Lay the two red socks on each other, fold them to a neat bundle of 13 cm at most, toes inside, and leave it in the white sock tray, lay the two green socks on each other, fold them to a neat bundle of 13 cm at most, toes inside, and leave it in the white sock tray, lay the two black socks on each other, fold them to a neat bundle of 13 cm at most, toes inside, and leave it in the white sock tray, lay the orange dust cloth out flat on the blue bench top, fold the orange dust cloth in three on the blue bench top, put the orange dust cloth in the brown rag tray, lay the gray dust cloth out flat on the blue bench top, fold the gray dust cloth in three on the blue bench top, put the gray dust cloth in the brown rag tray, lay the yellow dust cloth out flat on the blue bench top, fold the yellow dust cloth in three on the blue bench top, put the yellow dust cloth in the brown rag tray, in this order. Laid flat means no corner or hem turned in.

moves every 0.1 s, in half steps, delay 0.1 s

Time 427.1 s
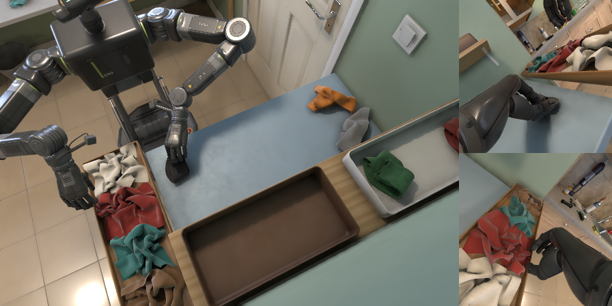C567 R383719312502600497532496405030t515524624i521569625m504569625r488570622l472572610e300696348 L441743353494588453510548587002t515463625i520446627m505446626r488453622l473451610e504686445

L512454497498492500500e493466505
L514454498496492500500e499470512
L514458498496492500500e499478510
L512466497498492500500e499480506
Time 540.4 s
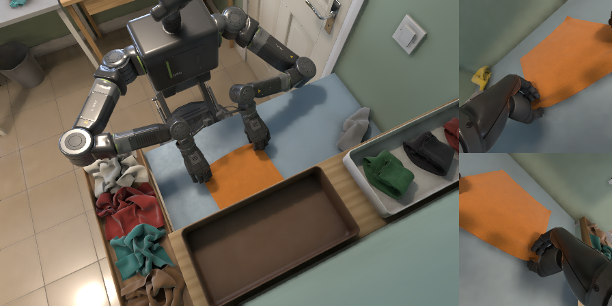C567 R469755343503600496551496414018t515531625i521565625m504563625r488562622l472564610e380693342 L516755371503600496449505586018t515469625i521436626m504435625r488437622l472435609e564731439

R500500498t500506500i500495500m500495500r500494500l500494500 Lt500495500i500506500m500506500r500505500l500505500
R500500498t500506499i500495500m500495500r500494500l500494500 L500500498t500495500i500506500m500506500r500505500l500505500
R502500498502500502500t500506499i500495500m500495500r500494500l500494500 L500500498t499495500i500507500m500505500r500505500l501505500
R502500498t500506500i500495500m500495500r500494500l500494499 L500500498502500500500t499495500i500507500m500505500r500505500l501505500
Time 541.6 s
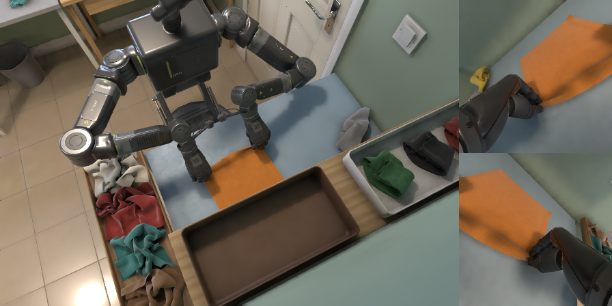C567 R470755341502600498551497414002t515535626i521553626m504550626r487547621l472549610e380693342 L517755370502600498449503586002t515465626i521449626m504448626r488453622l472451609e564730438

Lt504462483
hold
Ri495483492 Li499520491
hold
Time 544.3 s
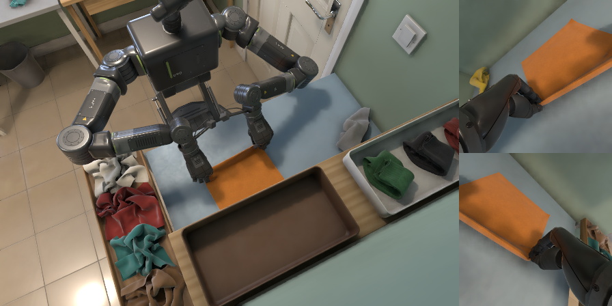C567 R471747338497600506551506414000t512545624i521549625m504554626r487547621l472549610e383687342 L519747367497600506449493586000t515463626i520448626m504448626r488453622l472451609e565723433

R513482477513500509500 L514480479513498507500e502468484
R513482477513500509500 L517482476513500507500e500468484
R513484473513500509500 L517484474513500507500e500470484
R515486473515500510500 L517486476515500510500e498472484
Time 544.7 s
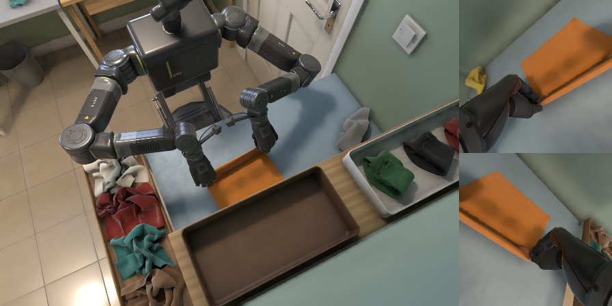C567 R474744334491598515550517415000t512545624i521549625m504554626r487547621l472549610e387686342 L521744362491598515450483585000t515463626i520448626m504448626r488453622l472451609e565717430

R515490473515500510500 L517490476515500510500
R515494475515500510500 L517492476515500510500
R513500473515500510500 L517498474515500508500
R513504473515500510500 L517502474515500508500
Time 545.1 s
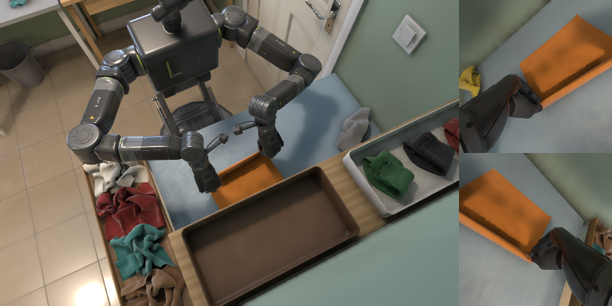C567 R477743329485596525549530418000t512545624i521550625m504554627r487547621l472549610e393686341 L524743358485595526451470582000t515463626i520448626m504448626r488453622l472451609e563714426

R513508473515498510500 L517508474515500510500
R513512475517498510500 L517510476515500510500
R513514477517500510500 L516512478515500510500
R512514479515500510500 L514514479515500508500
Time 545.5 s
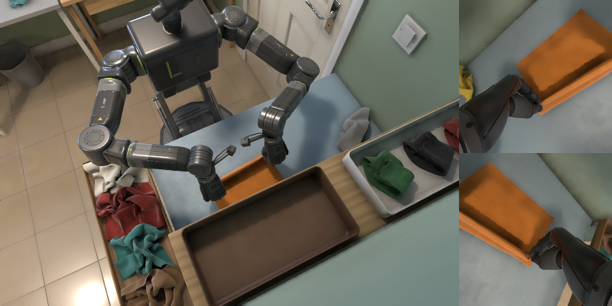C567 R480745324479591536547542422000t512545624i521548624m504554627r487547621l472549610e401688341 L527745353479591536454458578000t515463626i520448626m504448626r488453622l472451609e560713422

R510516481513500509500m501488494 L512516481513500507500
R510520483513500507500 L510518485513500507500
R508520485511500507500 L509518487511500507500
R507520489510500505500 L507520489510500505500
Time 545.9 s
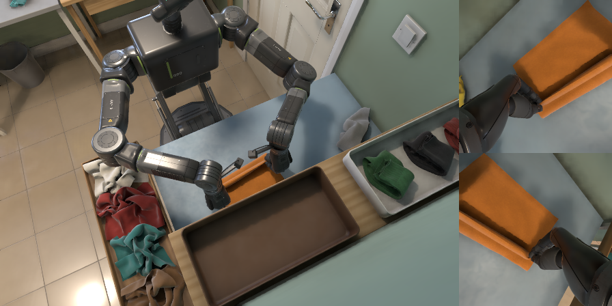C567 R482748321474585545544552427000t512545624i521548624m504554627r487547621l472549610e409691341 L529748349474585545457448574000t515463626i520448626m504448626r488453622l472451609e556714418

R503516492508500505500 L505516492508500505500
R500510496506500503500t507527486 L502512496506500503500
R500504498
L500500500
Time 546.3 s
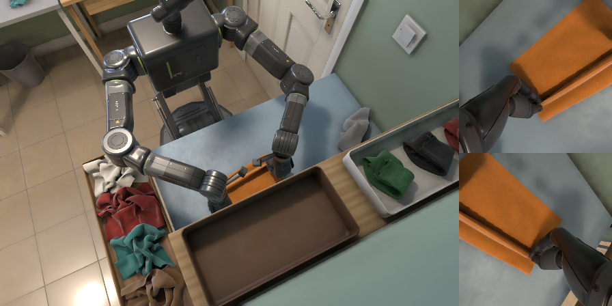C567 R483751319471582549542557430000t512546623i521548624m504555627r487547621l472549610e412693342 L530752348471582549458443571000t515463626i520448626m504448626r488453622l472451609e555714416

L500498502500500500500
hold
L500498502
L500498500
R498500502498500500500 L500498498498500500500
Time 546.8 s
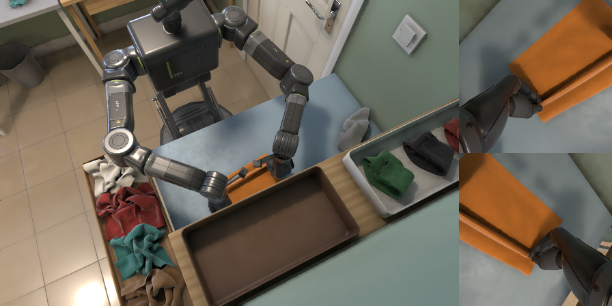C567 R483752319471582549542557430000t512546623i521547624m504555627r487547621l472549610e413693342 L530752348471582549458443571000t515463626i520448626m504448626r488453622l472451609e555714416

R498500502496500500500 L502498496496500498500
R500500502494500497500 L502500496494500495500
R500500500494500495500 L505500494494500495500
R498502500494500497500 L505500494494500497500
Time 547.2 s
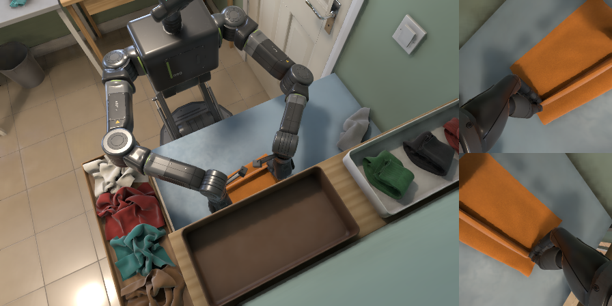C567 R483752319472584547543555428000t512546623i521547624m504555627r487547621l472549610e412693342 L531752346472584547457445572000t515463626i520448626m504448626r488453622l472451609e555714416

R498502500494500497500 L505500494494500497500
hold
R498498502498500498500 L500500500
hold
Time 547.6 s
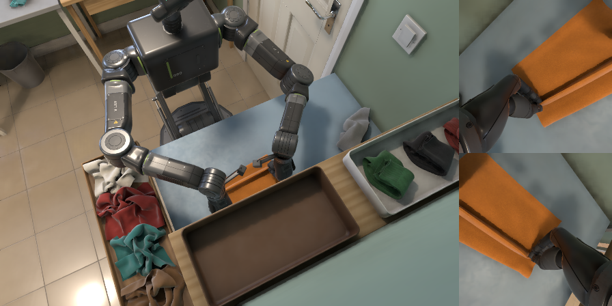C567 R483753318474586545544552427000t512546623i521547624m504555627r487547621l472549610e410693341 L532753345474586545457448574000t515463626i520448626m504448626r488453622l472451609e555714416

hold
hold
R500498500498500500500t506523489i499491496m501490495r500502501l500502500 L500496500496500498500t504468486i499517493m500507496r500499500l500498500
R500496500494500497500t505506496i500504500m500500497r500508501l499508501 L502496498494500495500t502485493i500504497m500498498r499490501l499493501
R502496498490500495500t504487500i501515501m500510499r499520502l499521501 L502494498492500495500t500505498i499490500m500488499r500485500l499483501
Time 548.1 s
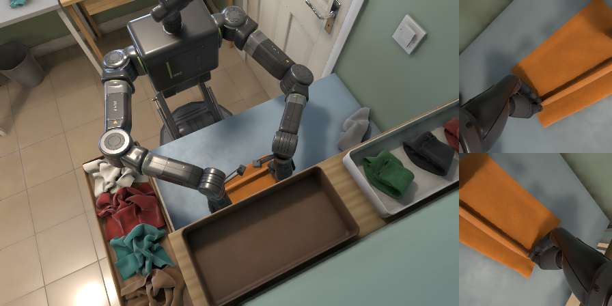C567 R483753318474586544544551426000t512546623i521547624m504555627r487547621l472549610e410693341 L532753345474586544456449574000t515463626i522448626m504448626r488453622l472451609e555714417

R502494498489500493500t504483501i501519501m500513499r500515500l500518500 L502494498490500495500t498512499i497484500r500484500l500482500
R502494496491500493500t504476502i500520502m501512499r501508499l501513499 L502494496488500495500t499515499i498484500m500486500
R503494494491500493500t501486501i499516500m500506499r501506499 L503494494489500493500t500511500i499490499m500492500r500492500l501493499
R503494494488500495500t500494501i500505500m500502500l501502499e494490499 L503494494489500493500t500503500i500497499m500496500
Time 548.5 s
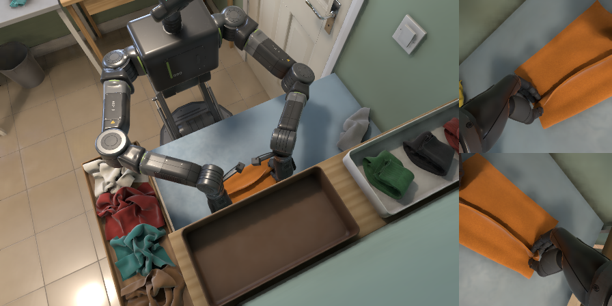C567 R484752317477589539546545423021t515531624i521565625m504567625r487564622l472568610e407692341 L533752344477589539455455577022t515472624i521434626m504436625r487436622l472432610e556715418

R505494494488500495500t499500500i500499500m500499500 L503494494489500493500e508494505
R505494494488500495500 L503494494488500495500
R505494492489500493500 L505492492488500495500
R505494490489500493500 L503496492490500495500
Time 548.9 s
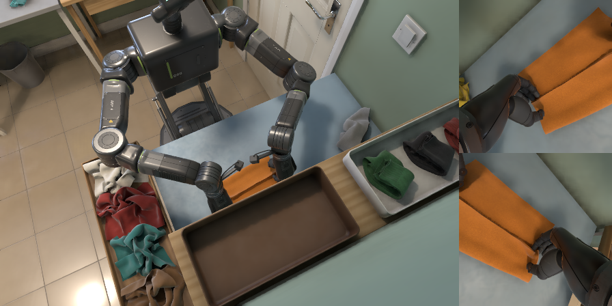C567 R485752315481593531548536420029t515525624i521569625m504569625r488569622l473570609e405690341 L534751342482593531453464580029t515475624i521431625m504431625r487431622l472430609e558714420

R505494490491500493500 L505496492491500493500
R505494490491500493500 L505494492489500493500
R505492490491500493500 L505492494489500493500
R505490490488500495500 L505490494490500495500
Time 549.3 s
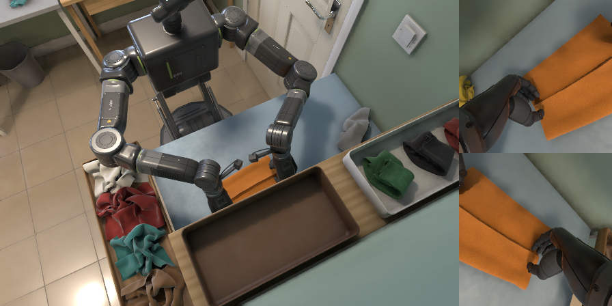C567 R486751313485596525549529418028t515525624i521569625m504568625r488569622l473570609e404690341 L535751340485596525451471582029t515475624i521431625m504431625r487431622l472429609e559714420

R505488490488500495500 L503488494490500495500
R505488492490500495500 L503488492490500495500
R505488492492500495500 L503488494490500495500
R505490494492500495500 L502490496492500495500
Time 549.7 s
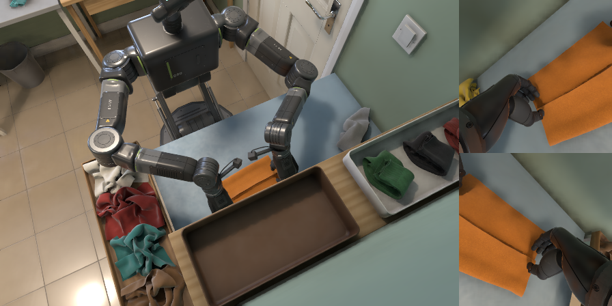C567 R488749311489598518550522416028t515525624i521569625m504568625r488569622l473570609e403689341 L536749338489598518450479584029t515475624i521431625m504431625r487431622l472429609e560714421

R502492496 L502490498
hold
hold
hold
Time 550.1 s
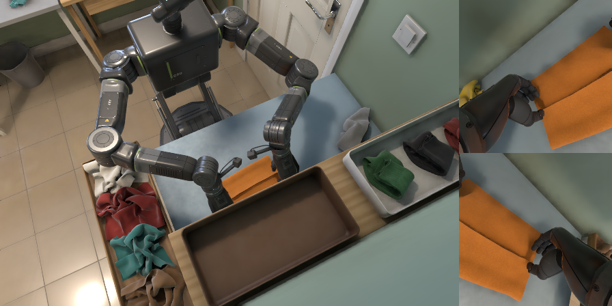C567 R488748309491598515550518416028t515525624i521569625m504568625r488569622l473570609e403689341 L537748337491598515450482585029t515475624i521431625m504431625r487431622l472429609e560714422

R502494496498500498500t500497500i500503500m500503500r500504500l500504500 L500494498498500498500t500503500i500497500m500497500r500497500l500496500
R505490492496500498500t500496500i500504500m500504500 L505490492496500498500t500504500m500496500r500496500
R507486487494500497500l500504500 L509486487494500497500
R508484483492500497500 L512484485492500497500
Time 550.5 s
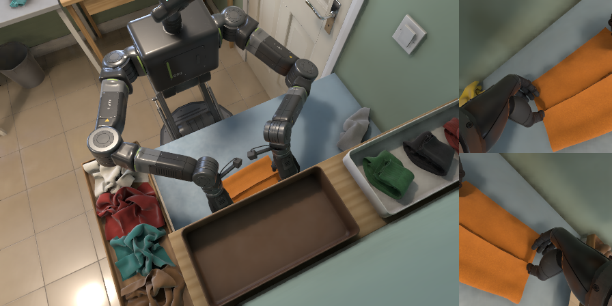C567 R489747307492599513551515415035t515522624i521572625m504572625r488572622l473574609e403689341 L538747335492599513450485585035t515478624i521428625m504428625r487428622l472426609e560713421

R510482479492500495500 L512482483492500495500
R510482479492500495500 L510482483492500495500
R508482481494500495500 L510482483492500495500
R506484483494500495500 L510484485
